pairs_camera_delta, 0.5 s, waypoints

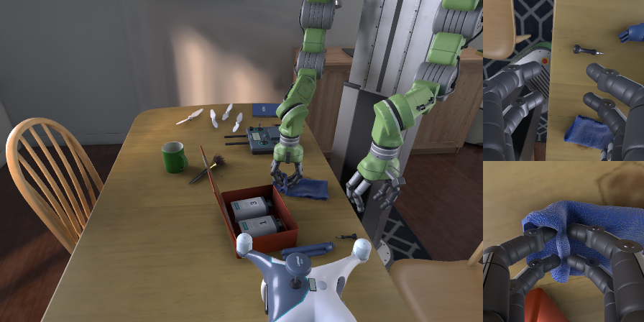R 150 67 1084, 0 84 54, 99 9 -14, 9, tips 19 -14 145, 18 12 145, -18 11 144, -18 -11 144. L 338 108 848, 0 84 55, -99 8 -13, 45, tips 18 31 146, 18 -31 147, -18 -31 147, -18 31 146. Camera 672, 0 -84 -54

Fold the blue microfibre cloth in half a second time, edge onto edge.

R: position x=-7 y=+2 z=+3 rotation rx=+0.1 ry=+4.7 rz=+3.0 grip=+30 thumb thumb_x=+0 thumb_y=-14 thumb_z=+2 index index_x=+0 index_y=+17 index_z=+2 middle middle_x=+0 middle_y=+17 middle_z=+3 ring ring_x=+0 ring_y=-16 ring_z=+2 | L: position x=+0 y=+0 z=+0 rotation rx=+0.0 ry=-0.4 rz=-0.3 grip=+1 thumb thumb_x=+0 thumb_y=+0 thumb_z=+0 index index_x=+0 index_y=+0 index_z=+0 middle middle_x=+0 middle_y=+0 middle_z=+0 ring ring_x=+0 ring_y=+0 ring_z=+0
